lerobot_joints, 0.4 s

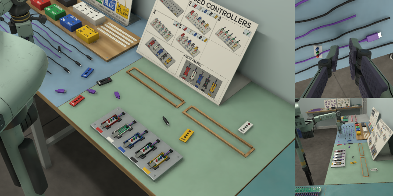R joints -82 94 83 100 84 96 26, 658 272 61, 0 -1 -100, -70 -72 1, 18. Torso joints 600. Base. Camera -309 -611 1006, 66 28 -69, 39 -92 0
{"j1.pos": -82.5, "j2.pos": 93.8, "j3.pos": 83.2, "j4.pos": 99.9, "j5.pos": 84.5, "j6.pos": 96.1, "j7.pos": 26.3, "grip.pos": 15, "t1.pos": 599.9, "forward.pos": 0.0, "left.pos": 0.0, "turn_left.pos": 0.0}

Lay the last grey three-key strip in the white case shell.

{"j1.pos": -80.1, "j2.pos": 92.9, "j3.pos": 85.5, "j4.pos": 88.5, "j5.pos": 87.4, "j6.pos": 94.7, "j7.pos": 39.0, "grip.pos": 15, "t1.pos": 600.0, "forward.pos": 0.2, "left.pos": 0.0, "turn_left.pos": 0.0}
